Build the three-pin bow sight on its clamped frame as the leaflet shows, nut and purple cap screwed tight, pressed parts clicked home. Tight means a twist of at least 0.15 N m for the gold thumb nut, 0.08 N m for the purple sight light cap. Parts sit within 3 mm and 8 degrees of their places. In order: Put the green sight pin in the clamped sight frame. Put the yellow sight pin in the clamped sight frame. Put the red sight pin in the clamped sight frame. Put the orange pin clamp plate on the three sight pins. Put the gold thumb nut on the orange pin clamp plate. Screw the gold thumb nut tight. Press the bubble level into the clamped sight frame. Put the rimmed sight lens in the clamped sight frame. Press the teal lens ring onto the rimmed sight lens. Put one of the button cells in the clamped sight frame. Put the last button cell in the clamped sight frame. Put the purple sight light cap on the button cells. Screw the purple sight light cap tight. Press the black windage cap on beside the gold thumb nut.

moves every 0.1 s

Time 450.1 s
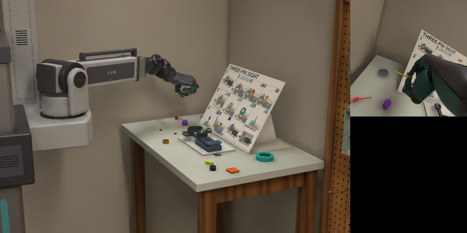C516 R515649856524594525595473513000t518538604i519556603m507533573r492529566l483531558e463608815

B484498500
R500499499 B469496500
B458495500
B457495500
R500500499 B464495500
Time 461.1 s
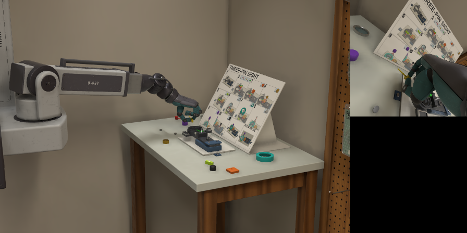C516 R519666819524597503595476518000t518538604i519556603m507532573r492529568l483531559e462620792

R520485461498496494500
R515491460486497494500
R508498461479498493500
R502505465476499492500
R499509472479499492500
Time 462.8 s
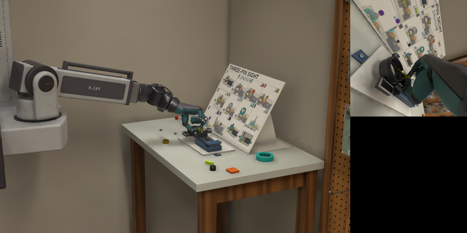C516 R524668791540585467590470532000t518538604i519556603m507532573r492529567l483531559e460626781

R501506500500502500500
R501505499
R501503499
R501501500501500501500
R501501500502500501500
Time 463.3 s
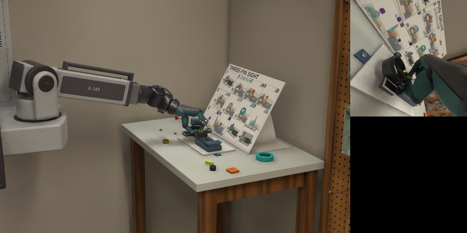C516 R524670791539586467590470530000t518538604i519556603m507532573r492529567l483531559e461628782

R501502499504499502500
R500502499505499503500
R501501499505499503500
R501501499504499503500
hold
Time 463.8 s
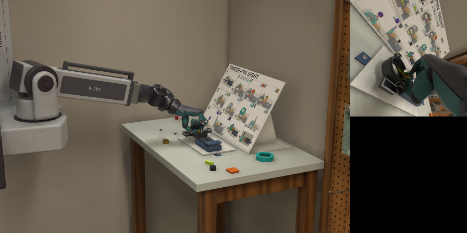C516 R524670791536590474591472530000t518538604i519556603m507532573r492529567l483531559e461626779

hold
hold
Rt500502499i500498499r500500499
Rt501500500i500500499r500500501l500500501
Rt500499500i500501500r499500500l500500499
Rr500500499l501500500
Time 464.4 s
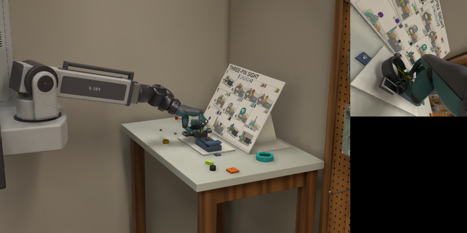C516 R524671791536590474591472530000t518537604i519557603m507532573r492529567l483531558e461626778

Rt500498500i500501501r500500499l501500500
Rt500498500i500502501
Rt500496500i499504501
hold
Rt500499500i499504502
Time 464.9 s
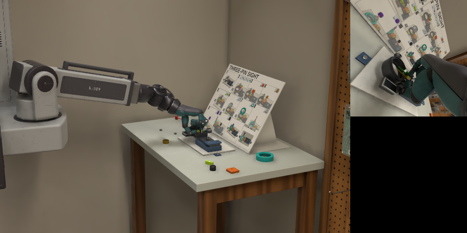C516 R524670791536590474591472530000t518532604i519559603m507532573r492529567l483531558e461626778

Rt500501500i499504502
R502500499
R503499499
R504500500
R504500501
R504500501
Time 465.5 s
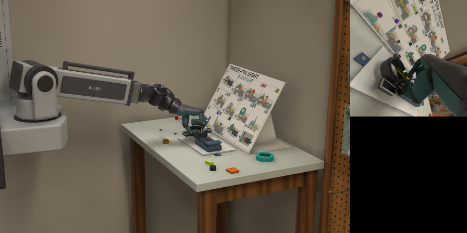C516 R524670792536590474591472530000t518534604i519560603m507532573r492529567l483531558e462626779

R505501501
Rm500501503r500500503l499501504
R502500500i500499500r500500505l499501505
Rm500503510r500500505l499500506
R501499499r500501503l500500504
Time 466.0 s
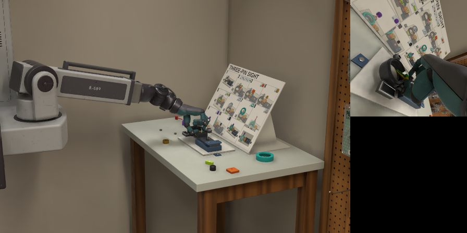C516 R525670792536590474591472530000t518534604i518562605m507533577r492529572l482532563e463626779

R501497499m500502507r499502505l500501505
R500495499m500501504r499502505l500500504
R500495499m500501503r500501503l500500504
Rm500501503r500501502l500500503
hold
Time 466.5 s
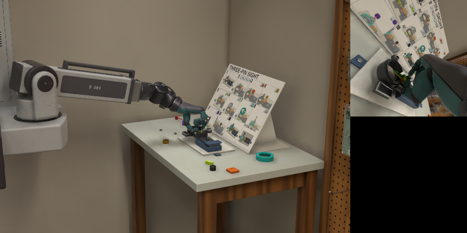C516 R525668792536590474591472530000t518534604i518562605m507536586r491531578l482532569e463624779

Rl500501502
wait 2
R501493503502499501500t500498500i500502500
R499486508504498502500
R497485520509495503500
R494489532514492505500
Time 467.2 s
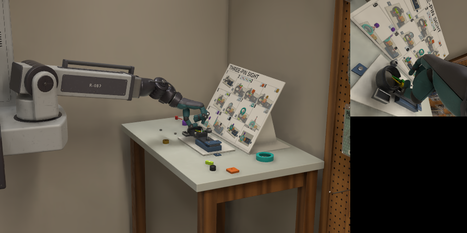C516 R524664797535592482591472531003t518532604i518563605m507536587r491531578l482532570e463620779

R492493539517489505500
R491497543517488504500
R490500545515488503500
R488503548513488502500
R486506550510488501500
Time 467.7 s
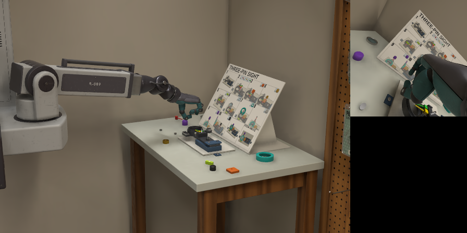C516 R518662822529595514585468542003t518532604i518564605m507536587r491531578l482532570e463620785

R484508552507488500500
R483509553503488501500
R483510554499488502500
R484510554495488504500
R485510553492489506500
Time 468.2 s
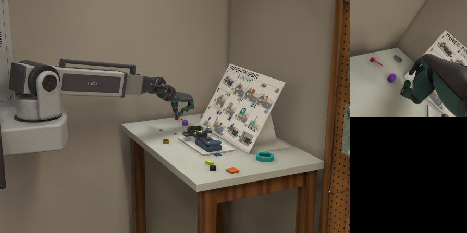C516 R509667851522595521575470559003t518532604i518564605m507536587r491531578l482532570e463623804

R486510552490490508500
R487510550489490510500
R489510544489491510500
R492511536490492509500
R495511524493495507500
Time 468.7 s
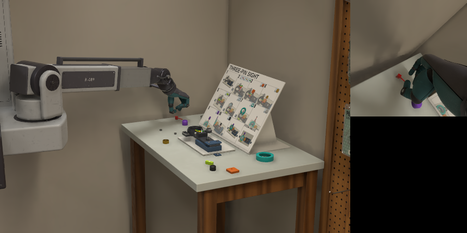C516 R502673876504600503567495574003t518532604i518564605m507536587r491531578l482532570e469621831

R498510513496497505500
R500507504
R500504500
hold
hold
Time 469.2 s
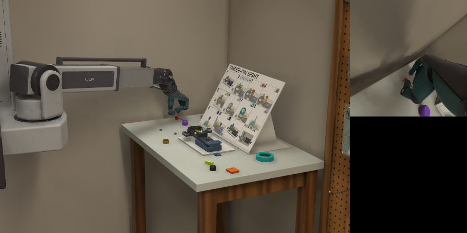C516 R501676879500600500565500576003t518532604i518564605m507536587r491531578l482532570e471623835

R501500500
hold
hold
R501500499
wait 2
R502506499
R502513498500499500500
R502514499
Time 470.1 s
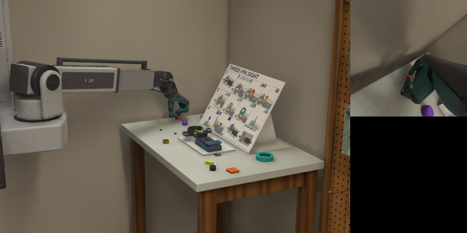C516 R501680879500600500564500577003t518532604i518564605m507536587r491531578l482532570e471625835

R502511499
R501506499
hold
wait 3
Rt499504500i500497499
Rt500505500i501495499
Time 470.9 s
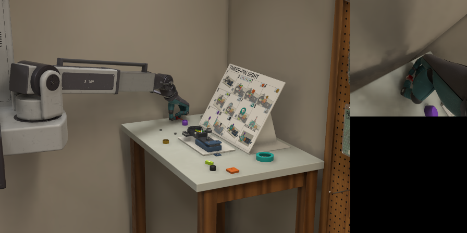C516 R501683879500600500564500577002t518533604i518563605m507536587r491531578l482532570e472628835

hold
Ri500496499
Rt500501500i500496499
Rt500502500i501496499
Rt500499499i500499500r500500499
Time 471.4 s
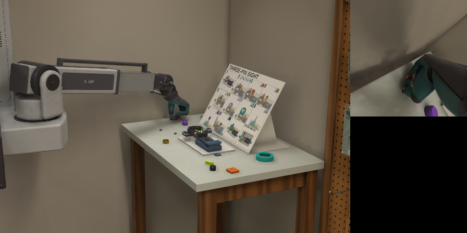C516 R501682879500600500564500577000t518537604i519557604m507536587r491531578l482532570e472628835

Rt500502497i500498498m500499496r500499496l501499497
Rm500498496l502499496
Rt501504498i501496498m500498496r500499496
Rm500498496r500499496l502500496
Rm500498496r500499496l501499496
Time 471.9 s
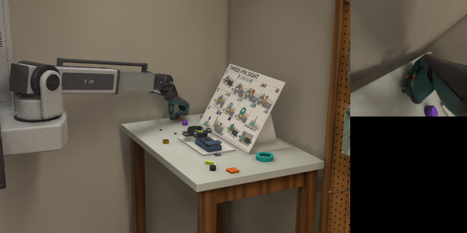C516 R501683879500600500564500577000t518538603i519556603m507534582r491530574l483531566e472628835

Rt500503499m500499496r500499496l501499496
R501495498501499500500m500499496r500499496l501499496
R501487496502496498500m500499496r500499496
R502483489505490495500m500499496r500499496
R503483480508482492500
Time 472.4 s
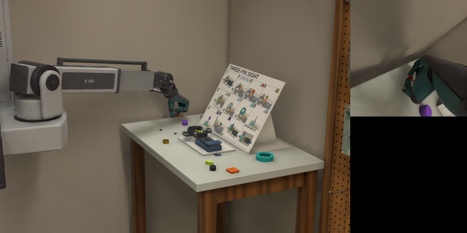C516 R502678877504600503558495581000t518538604i519557603m507532576r492529569l484530560e472625831

R504485474509475490500
R506488471508472488500m500501498r500500497l500501500
R507492470506471487500
R507495469503470488500
R508497469499469489500
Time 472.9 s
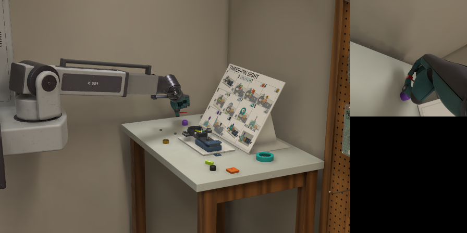C516 R504672864518596519514478597000t518538604i519557603m507533573r492528567l483531559e478625808

R509499469495469491500
R510501470492469495500
R510503470489469498500
R511504471487470501500
R511506472486470505500
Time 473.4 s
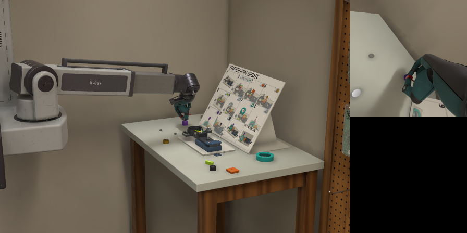C516 R509673846518597517452493587000t518538604i519557603m507533573r492528567l483531559e497622801

R511508475486472507500
R511509477487474508500
R509510482489479508500
R506511488492487506500
R503509493495493504500
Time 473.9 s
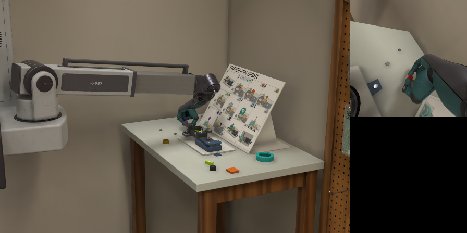C516 R513678835502600502421500561000t518538604i519557603m507533573r492528567l483531559e515625807

R502506496
R501504499
hold
hold
hold
R501501499500500499500
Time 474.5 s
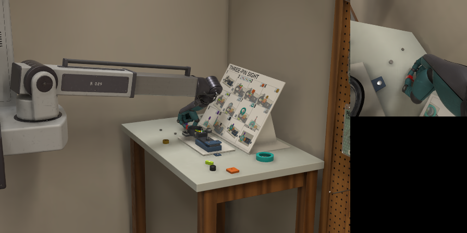C516 R513680835500600500419500559000t518538604i519557603m507533573r492528567l483531559e517627808

R501503499499500497500
R500504499499500497500
R500505499
R500505499500500499500
R501505499
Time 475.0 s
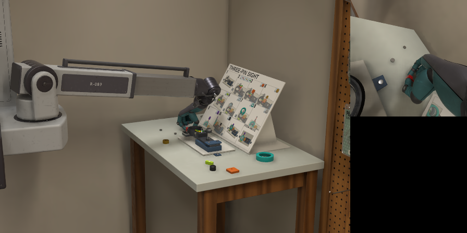C516 R513683835504600499419504559000t518538604i519557603m507533573r492528567l483531559e515628808

R501504500
R501499499
hold
hold
hold
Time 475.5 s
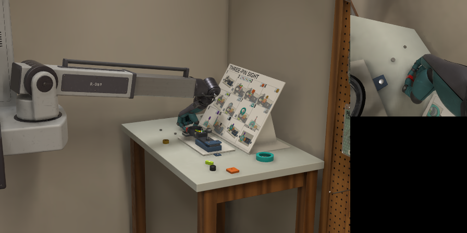C516 R513683834504600499419504559000t518538604i520556603m507533573r492528567l483531559e515628808

hold
hold
Rt501502499i500498499
Rt500501500i500499500r500500499
Rt500499500i500501500r500500499l500500499
R500500500r499500500l500500499
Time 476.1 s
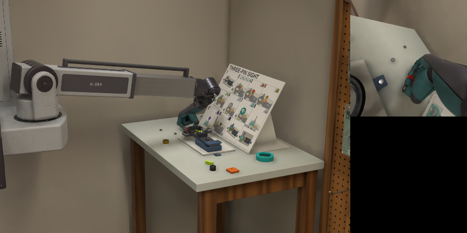C516 R513683834504600499419504559000t518537604i519557604m507533573r492528567l483531558e515628808

Rt500499500i500501500r499500500l500500501
Rt500498500i500501500r500500501l500500501
Rt500496500i500504501r501500500
Rt500494500i499506501m500501503r500501503l500500504
Rt500497500m500502508l500501505
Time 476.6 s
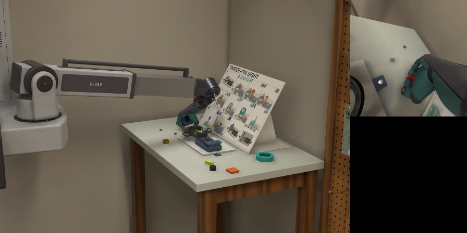C516 R513683835504600499419504559000t518533604i519561604m507533573r492529568l483531559e515628808

Rm500502509r500500503l500501506
R501500499i499503501r500501503l500501505
Rr500501503l500500506
Ri499502501m499501503r500501503
Rm499501503r500501503l500500504
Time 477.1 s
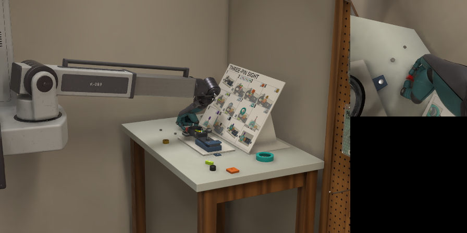C516 R513683835504600499419504559003t518532604i518564604m506535583r492530575l482531568e515628808

Ri499502502r500501503
R501497500m500501502l500501502
R500489500m500501502l500501502
R500483499502504499500i500499500
R500483497505513497500i500498499m500500501
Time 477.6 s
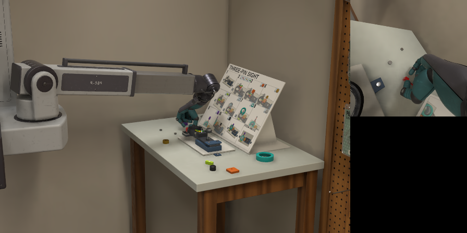C516 R513678835505600500422504563004t518531604i518565606m506537586r492531578l482532570e514624807

R499486496508522495500
R498489496510528494500i500499499
R498492496512532495500
R498494496513534496500
R498495496513534497500
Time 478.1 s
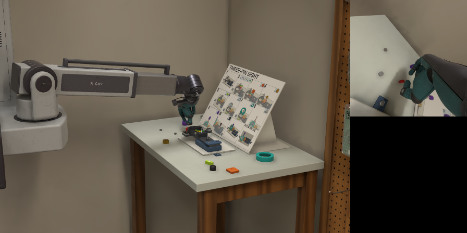C516 R512673834517598512462495592003t518532604i518564605m506536586r492531578l482532570e497621790

R499496496514534498500
R499497496514534500500
R499497496514534501500
R499498496513534503500
R499498497512534505500
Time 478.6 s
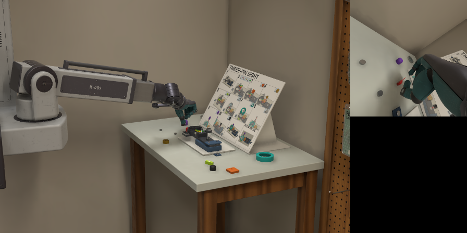C516 R511671832527594522530470591003t518532604i518564605m506536586r492531578l482532570e475626781

R499500498510533506500
R499500499507530507500
R500499499505527507500
R501499499503526508500
R501499500502525509500
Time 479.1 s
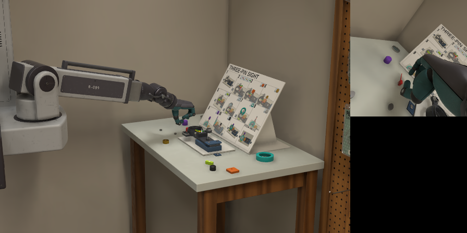C516 R511671832524595519575470559003t518532604i518564605m506536586r492531578l482532570e462626786

R501499500500525509500
R502500500497528510500
R503500500494532512500
R504500501491533512500
R504500501489532512500
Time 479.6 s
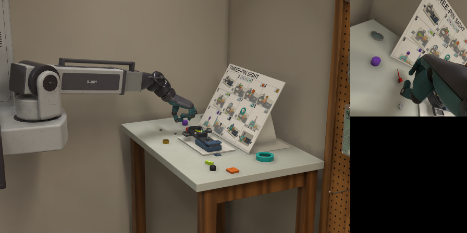C516 R511671832509600502599491511003t518532604i518564605m506536586r492531578l482532570e461621803

R503501502486531512500
R503502502483530511500
R503503502481529510500
R503504502479528510500
R503505502480525508500
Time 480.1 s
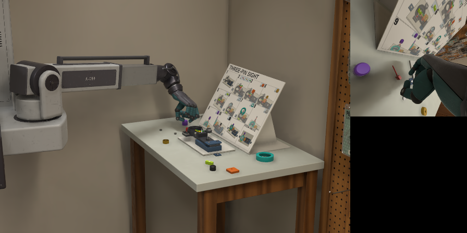C516 R511672832484595473591504458003t518532604i518564605m506536586r492531578l482532570e475619831

R503506502482520506500
R502508501486513504500
R502509500492507502500
R501506499496503501500
hold
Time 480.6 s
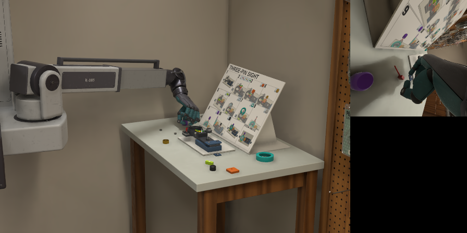C516 R511676832474588461582499443003t518532604i518564605m506536586r492531578l482532570e484626845

hold
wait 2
R501505500501502501500
R501510501501505501500
R501511501
R501510500
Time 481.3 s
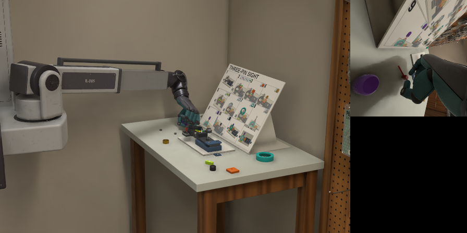C516 R511679832471588463579500439003t518532604i518564605m506536586r492531578l482532570e486629846

hold
R501501499
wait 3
Rt500503500i501497499
Rt500505500i501495499
hold
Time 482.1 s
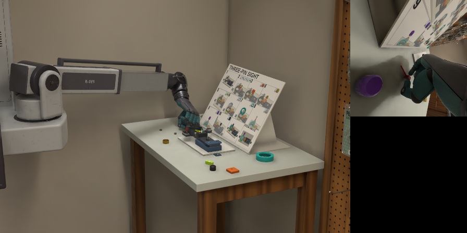C516 R511680832471588463579500439001t518533604i519562604m506536586r492531578l482532570e486630846

Ri500496499
Ri500496499
Rt500502500i501496499
Rt500499499i500499500
Rt500501498i500499499m500499498r500500498l501500499
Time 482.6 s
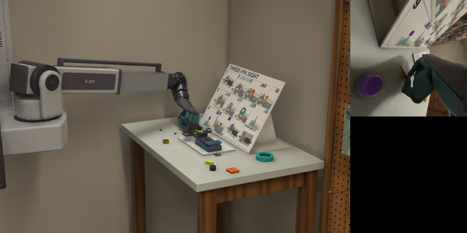C516 R511680832471588463579500439000t518536604i519557604m506536586r492531578l482532570e486630846

Rt500502497i500498498m500498496r500499496l502499496
Rt500504498i500496498m500498496
Rt500503499m500498496r500499496l502499496
Rm500498496r500499496l501499496
Ri501496498m500499496r500499496l501499496
